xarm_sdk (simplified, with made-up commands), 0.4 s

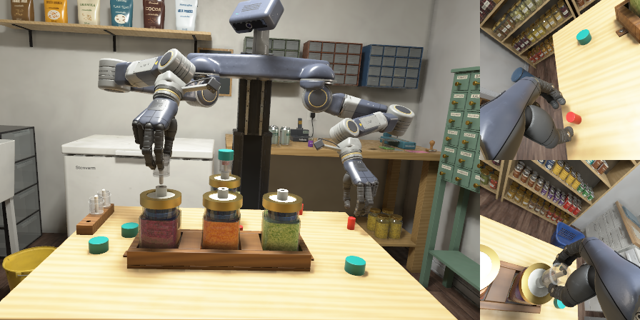R 582 -259 1038, 1 0 -100, 96 -27 1, 27, tips 15 25 124, 24 67 125, 7 67 125, -10 43 56, -22 42 51. L 396 259 884, -1 -1 -100, -97 -24 1, 40, tips 15 -19 124, 23 -74 126, 6 -75 125, -10 -40 66, -21 -39 59. Base. Camera 1277 -132 1187, -98 6 -19, 5 100 5
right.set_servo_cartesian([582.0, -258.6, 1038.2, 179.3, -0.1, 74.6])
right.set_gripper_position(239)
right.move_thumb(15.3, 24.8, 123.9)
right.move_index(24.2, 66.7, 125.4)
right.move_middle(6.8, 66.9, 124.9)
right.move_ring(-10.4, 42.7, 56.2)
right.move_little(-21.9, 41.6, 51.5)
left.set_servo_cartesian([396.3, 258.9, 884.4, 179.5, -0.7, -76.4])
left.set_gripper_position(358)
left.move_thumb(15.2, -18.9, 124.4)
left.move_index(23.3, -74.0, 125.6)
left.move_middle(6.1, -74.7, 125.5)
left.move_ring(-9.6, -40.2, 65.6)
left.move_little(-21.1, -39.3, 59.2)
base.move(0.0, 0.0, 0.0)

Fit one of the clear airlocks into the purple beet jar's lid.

right.set_servo_cartesian([581.1, -258.4, 1019.5, 178.9, -0.3, 74.6])
right.set_gripper_position(99)
right.move_thumb(20.3, 66.4, 105.0)
right.move_index(21.0, 43.7, 116.4)
right.move_middle(4.8, 45.9, 114.9)
right.move_ring(-10.7, 42.4, 55.8)
right.move_little(-21.9, 41.6, 50.5)
left.set_servo_cartesian([396.0, 259.0, 884.6, 179.5, -0.7, -76.4])
left.set_gripper_position(359)
left.move_thumb(15.2, -19.1, 124.4)
left.move_index(23.3, -73.7, 125.6)
left.move_middle(6.1, -74.9, 125.5)
left.move_ring(-9.6, -40.2, 65.2)
left.move_little(-20.9, -39.4, 59.3)
base.move(-0.1, 0.0, 0.0)
